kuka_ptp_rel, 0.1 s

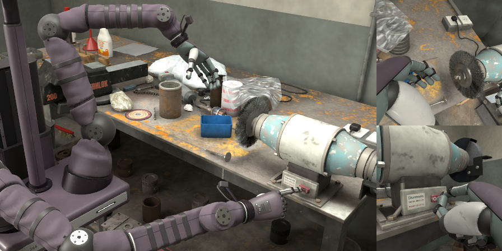R joints 2 107 75 68 -145 7 79, 644 412 900, -7 84 -54, 73 42 54, 0, tips 34 88 106, 29 115 141, 5 31 67, -9 30 61, -21 30 56. L joints 42 -41 0 116 5 55 52, 287 468 1187, 63 -42 -66, -18 -90 40, 114, tips 15 24 137, 21 -109 141, 4 -109 141, -13 -110 136, -28 -111 118. Torso joints 451. Camera 1149 -582 1677, -59 68 -44, 75 67 2

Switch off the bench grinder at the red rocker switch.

R: PTP_REL {A1 0.47, A2 -0.12, A3 -0.09, A4 0.53, A5 0.01, A6 0.06, A7 -0.03}
